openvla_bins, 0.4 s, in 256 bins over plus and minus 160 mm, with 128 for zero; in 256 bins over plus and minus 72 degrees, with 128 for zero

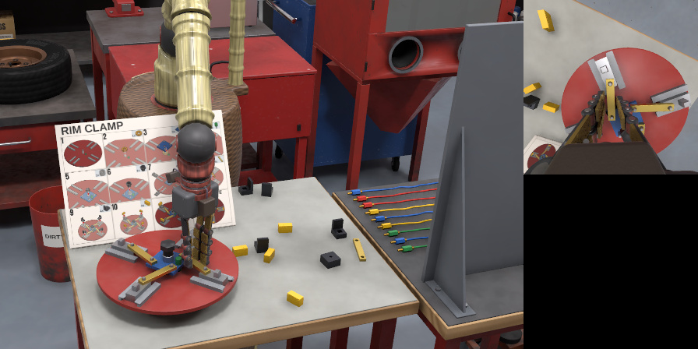R -147 180 1664, -5 88 47, -71 30 -63, 23. Base. Camera 1041, 4 -88 -47

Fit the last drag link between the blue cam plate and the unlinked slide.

130 116 123 128 128 128 45 128 128 128
